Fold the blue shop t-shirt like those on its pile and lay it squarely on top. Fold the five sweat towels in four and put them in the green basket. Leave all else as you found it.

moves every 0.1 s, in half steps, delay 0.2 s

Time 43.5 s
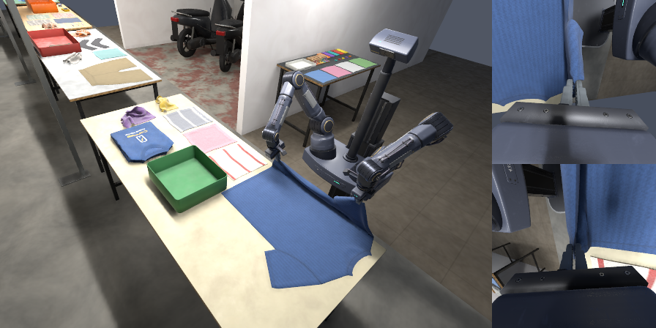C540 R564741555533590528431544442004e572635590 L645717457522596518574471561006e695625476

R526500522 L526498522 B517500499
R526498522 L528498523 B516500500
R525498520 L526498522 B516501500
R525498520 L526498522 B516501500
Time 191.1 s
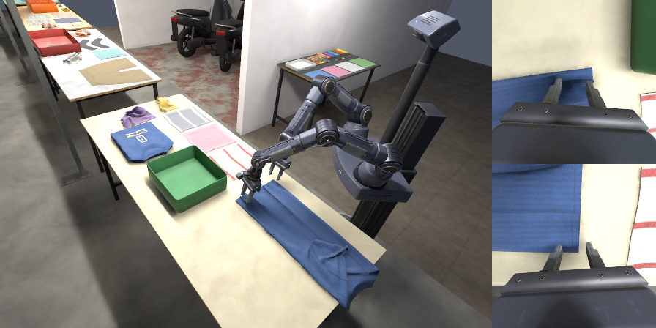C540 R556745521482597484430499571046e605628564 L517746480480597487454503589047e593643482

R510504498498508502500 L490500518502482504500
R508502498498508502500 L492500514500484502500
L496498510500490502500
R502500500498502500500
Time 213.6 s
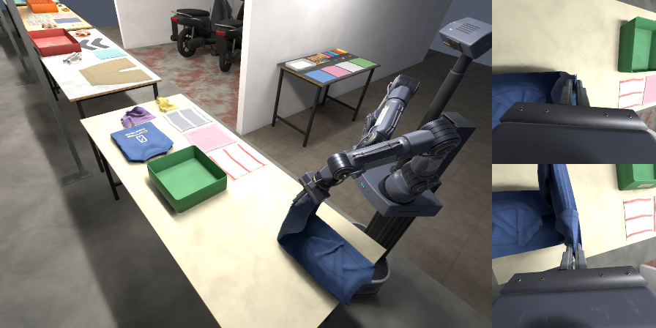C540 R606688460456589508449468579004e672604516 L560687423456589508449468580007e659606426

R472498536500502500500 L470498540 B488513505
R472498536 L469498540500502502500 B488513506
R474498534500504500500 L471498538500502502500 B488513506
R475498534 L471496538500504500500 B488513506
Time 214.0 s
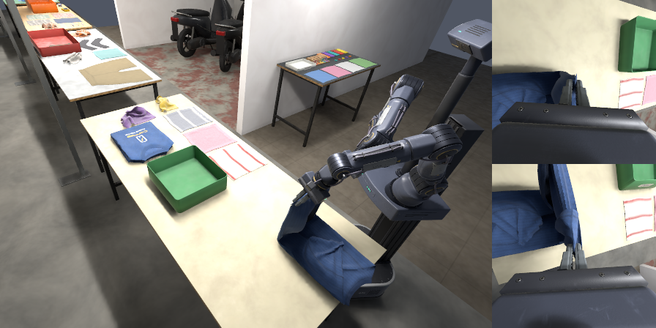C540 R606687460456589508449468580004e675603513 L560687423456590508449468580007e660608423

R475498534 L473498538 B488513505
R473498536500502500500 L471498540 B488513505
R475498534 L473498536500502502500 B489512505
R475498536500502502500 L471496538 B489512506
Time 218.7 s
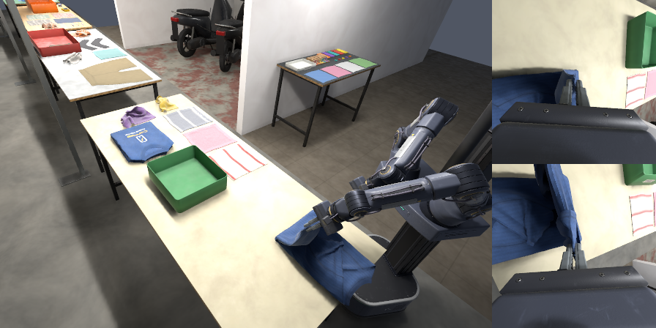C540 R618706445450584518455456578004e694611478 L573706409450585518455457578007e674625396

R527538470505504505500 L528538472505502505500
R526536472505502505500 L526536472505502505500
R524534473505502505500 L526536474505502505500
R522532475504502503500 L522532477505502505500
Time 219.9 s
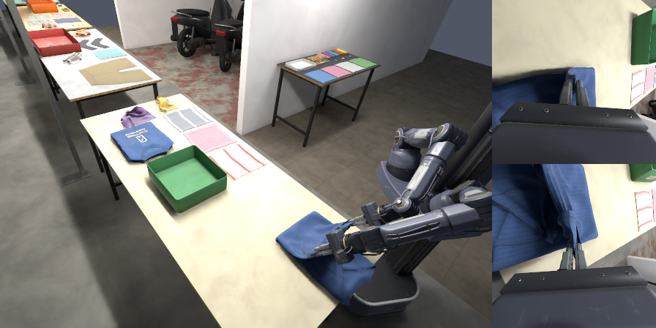C540 R629724431445579527461447575004e701627461 L584724395445579527461447575007e682633378

R501498504 B499502499
R501498506 L501498506 B499503499
R501498508 L501498506 B499504499
R499498510 L499498508 B499505499
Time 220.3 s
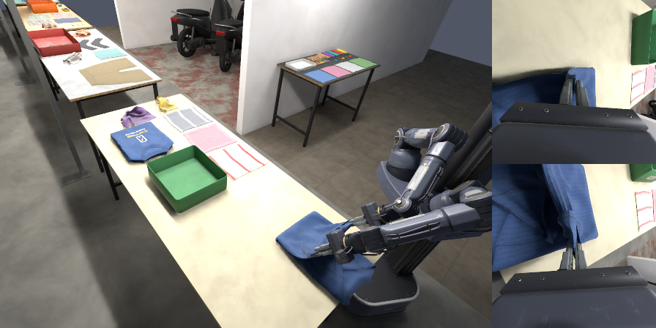C540 R629724431445579527461447575004e701627461 L584724395445579527461447575007e682633378

R496498512 L499498510500498500500 B499505498
R498498512 L498498512 B499506498
R498498514 L498496512 B498507498
R498498514500498500500 L499498510 B498508497
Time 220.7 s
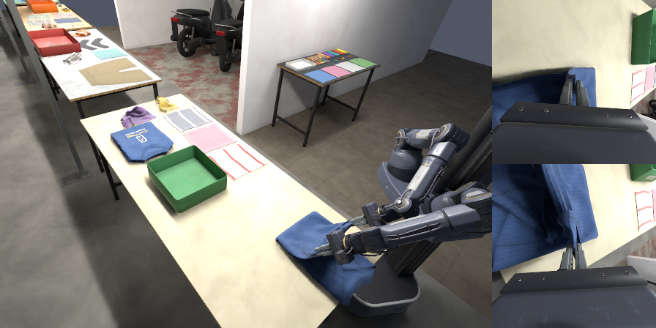C540 R629724431445579527461447575004e702627460 L584724395445579527461447575007e681633377

R498498516 L498498512 B498509497
R496498516 L498498516500498500500 B498510497
R494498517 L496498516 B497511497
R496498518502498502500 L498496516 B497511497
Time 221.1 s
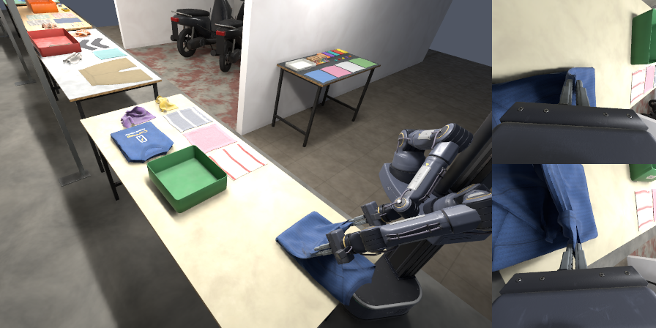C540 R629724432445579527461447575004e703625458 L584724395445579527461447576007e681633376

R495498520 L498498518 B497512496
R495498520500498500500 L496498518500498500500 B497513496
R493500523 L495498520 B497514496
R493498523500498500500 L496498518 B497514496
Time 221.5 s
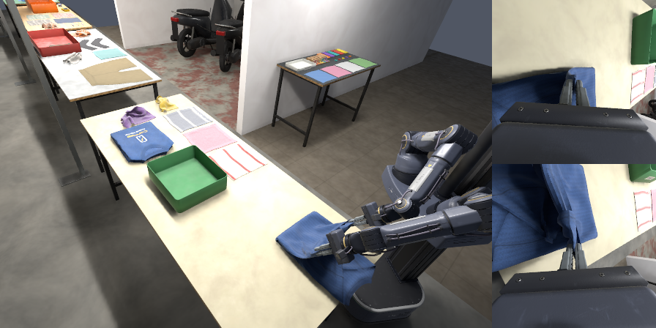C540 R629724431444578528461446575004e704624455 L584724395445579527461447575007e681632374

R493498521 L496498520500498502500 B496514495
R493498523 L495496524 B496515495
R493498523500498500500 L498496522500498500500 B496515495
R491498525 L496498520 B496516496
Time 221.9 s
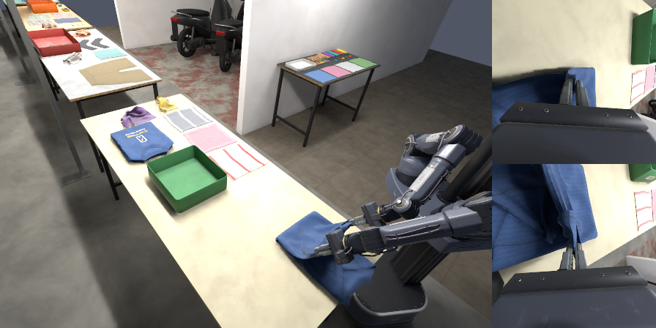C540 R629724431445579527461447575004e705623451 L584724395445579527461447575007e680631372

R491498525500498500500 L494500521500498500500 B496516495
R493498525 L494496521 B496516495
R493498527500498502500 L496498524500498500500 B496517495
R493498527 L496498524500498500500 B496517495
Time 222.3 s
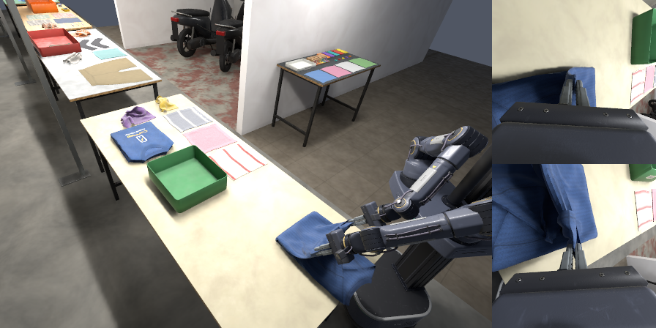C540 R629724431445579527461447575004e706621447 L584724395445579527461447575007e679631369

R494498524500498500500 L496498522500498500500 B496517495
R492500527500498500500 L494498524500496500500 B496517495
R490498527500498500500 L494498524 B496517494
R492498527500498500500 L494496524 B496517494
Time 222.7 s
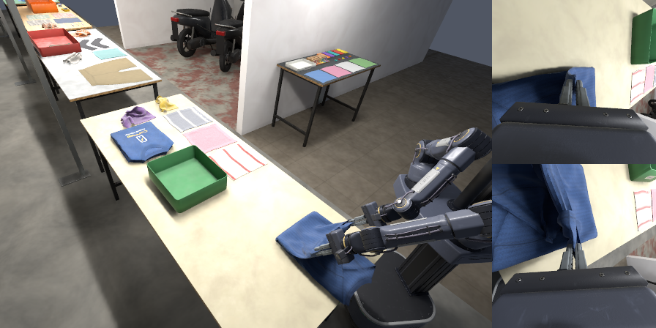C540 R629724431445579527461447575004e708620442 L584724395445579528461447575007e678630367

R492498527500498500500 L494498524500498500500 B496517495
R492498526 L494498522 B496517495
R492498528500498500500 L494498524500498502500 B496517495
R492498526 L497498522 B496517495
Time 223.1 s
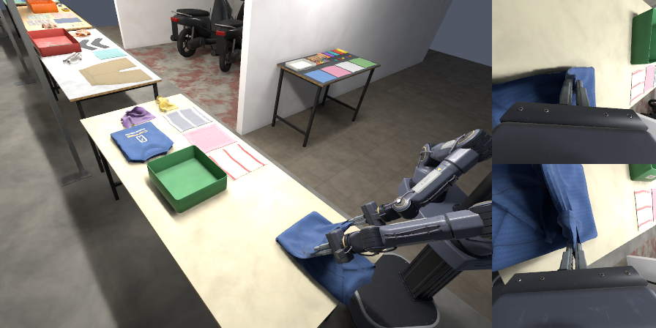C540 R629724432445579527461447575004e709619437 L584724396445579528461447575007e677630366

R492498526500498502500 L497498524500498500500 B496516495
R493498524500498502500 L495496522500498500500 B496516495
R493498526500498500500 L495498522 B496516495
R493498524500498500500 L495498522500498500500 B496516495
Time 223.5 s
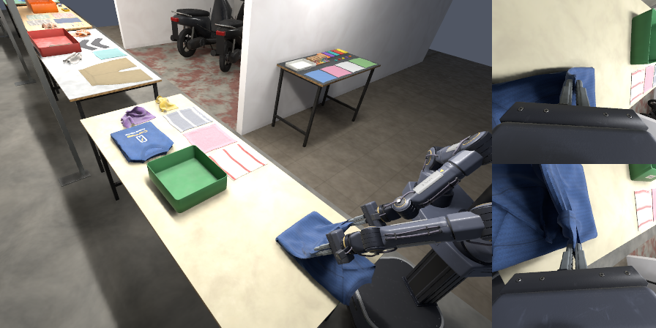C540 R629724432445579527461447575004e709618433 L584724396445579528461447575007e677630364

R495500522 L495498520 B496515495
R495500522500498500500 L495496520500498500500 B496514496
R493498522 L497498518 B497514496
R493498522500498500500 L497498520498498502500 B497513496
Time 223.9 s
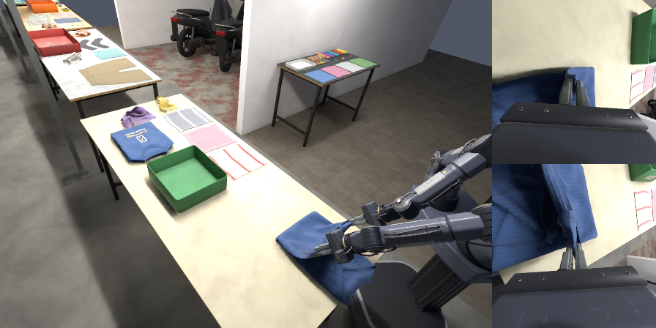C540 R629724432445579527462447575004e710617428 L584724396445579528461447575007e677630363

R493498520 L495498518 B497513496
R495498520 L498498516500498500500 B497512496
R496498518500498502500 L498496514 B497512496
R496498518 L498498514500498500500 B497511497
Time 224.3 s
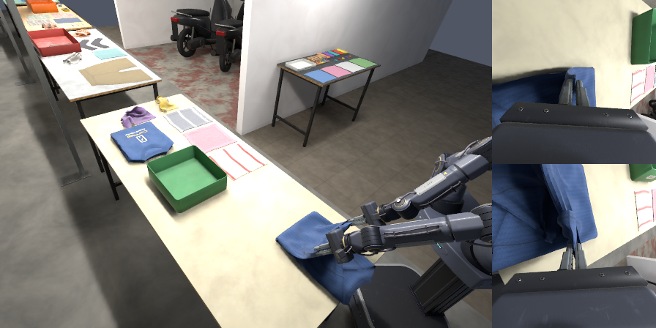C540 R629724432445579527461447575004e710616425 L584724396445579527462447576007e677630363

R498498516 L498498514 B497510497
R498498516 L498498514 B498509497
R498500514500498500500 L500498514 B498508497
R496498512 L498498512500498500500 B498508498
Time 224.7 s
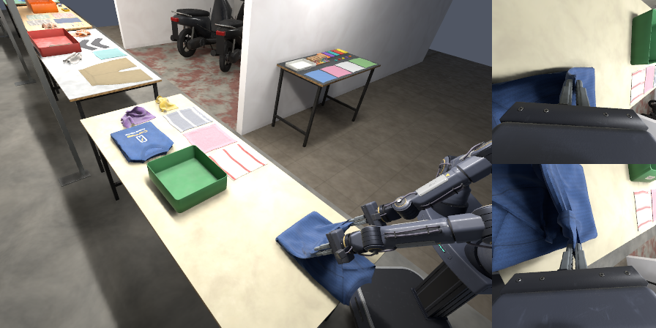C540 R629724432445579527461447575004e711616421 L584724395445579527461447575007e677630362

R498498512 L500498510 B498507498
R500498508 L500498508 B499506498
R500500508 L500498508 B499505498
R498498508 B499504499
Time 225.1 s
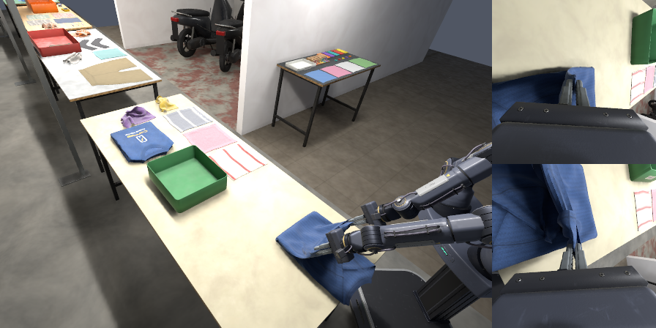C540 R629724432445579527461447575004e711616419 L584724396445579527461447575007e677630361

R500498508 L502498504 B499503499
L502498504
B500502499
hold
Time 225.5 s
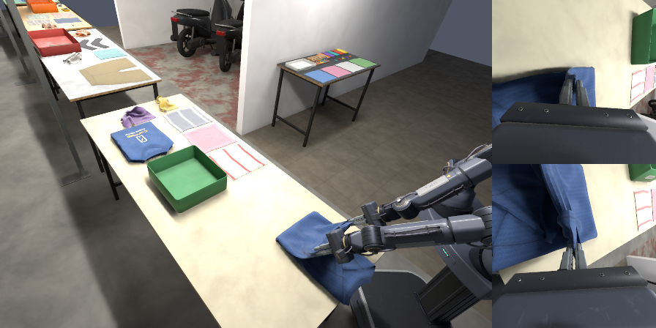C540 R629724432445579527462447575004e710616418 L584724396445579527461447575007e677630361

L502498502
hold
hold
hold
